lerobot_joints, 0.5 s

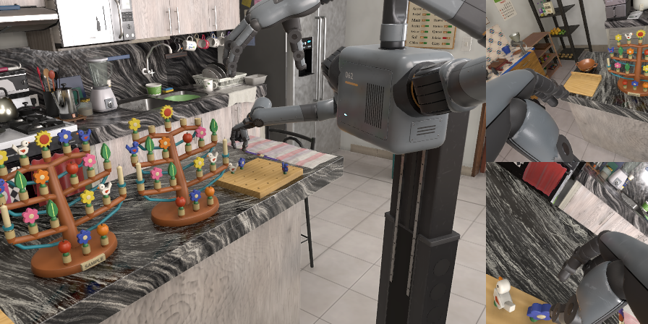R joints -39 38 36 93 29 -47 41, 198 -767 132, 5 -5 -100, 39 -92 6, 17, tips 17 23 124, 26 70 125, 6 44 75, -13 40 66. L joints 78 100 -40 106 119 -73 27, 531 278 641, -3 -34 -94, -96 26 -7, 96, tips 17 13 122, 29 -106 123, 6 -107 125, -18 -107 121. Torso joints 885. Base. Camera 836 969 743, -33 -88 -35, -93 36 -3
{"right_j1.pos": -39.1, "right_j2.pos": 38.2, "right_j3.pos": 36.0, "right_j4.pos": 93.0, "right_j5.pos": 28.8, "right_j6.pos": -47.4, "right_j7.pos": 41.5, "right_grip.pos": 18, "right_thumb_x.pos": 16.6, "right_thumb_y.pos": 22.9, "right_thumb_z.pos": 123.8, "right_index_x.pos": 25.6, "right_index_y.pos": 69.6, "right_index_z.pos": 125.4, "right_middle_x.pos": 5.6, "right_middle_y.pos": 43.7, "right_middle_z.pos": 74.7, "right_ring_x.pos": -13.1, "right_ring_y.pos": 40.1, "right_ring_z.pos": 66.5, "left_j1.pos": 78.1, "left_j2.pos": 99.9, "left_j3.pos": -39.8, "left_j4.pos": 106.1, "left_j5.pos": 119.3, "left_j6.pos": -73.4, "left_j7.pos": 27.0, "left_grip.pos": 100, "left_thumb_x.pos": 16.9, "left_thumb_y.pos": 12.7, "left_thumb_z.pos": 122.0, "left_index_x.pos": 29.1, "left_index_y.pos": -106.0, "left_index_z.pos": 123.5, "left_middle_x.pos": 5.6, "left_middle_y.pos": -106.9, "left_middle_z.pos": 124.6, "left_ring_x.pos": -18.0, "left_ring_y.pos": -107.0, "left_ring_z.pos": 121.0, "t1.pos": 884.9, "forward.pos": 0.0, "left.pos": 0.0, "turn_left.pos": 0.0}

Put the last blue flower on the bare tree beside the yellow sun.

{"right_j1.pos": -38.3, "right_j2.pos": 36.8, "right_j3.pos": 34.7, "right_j4.pos": 90.3, "right_j5.pos": 27.7, "right_j6.pos": -44.3, "right_j7.pos": 40.7, "right_grip.pos": 18, "right_thumb_x.pos": 16.3, "right_thumb_y.pos": 22.7, "right_thumb_z.pos": 123.8, "right_index_x.pos": 25.9, "right_index_y.pos": 69.6, "right_index_z.pos": 125.4, "right_middle_x.pos": 5.6, "right_middle_y.pos": 43.7, "right_middle_z.pos": 74.8, "right_ring_x.pos": -13.1, "right_ring_y.pos": 40.1, "right_ring_z.pos": 66.6, "left_j1.pos": 78.2, "left_j2.pos": 99.8, "left_j3.pos": -39.8, "left_j4.pos": 106.0, "left_j5.pos": 119.2, "left_j6.pos": -73.5, "left_j7.pos": 27.0, "left_grip.pos": 100, "left_thumb_x.pos": 16.9, "left_thumb_y.pos": 12.7, "left_thumb_z.pos": 122.0, "left_index_x.pos": 29.1, "left_index_y.pos": -106.0, "left_index_z.pos": 123.5, "left_middle_x.pos": 5.6, "left_middle_y.pos": -106.9, "left_middle_z.pos": 124.6, "left_ring_x.pos": -18.0, "left_ring_y.pos": -107.0, "left_ring_z.pos": 121.0, "t1.pos": 884.6, "forward.pos": 0.0, "left.pos": 0.0, "turn_left.pos": 0.0}
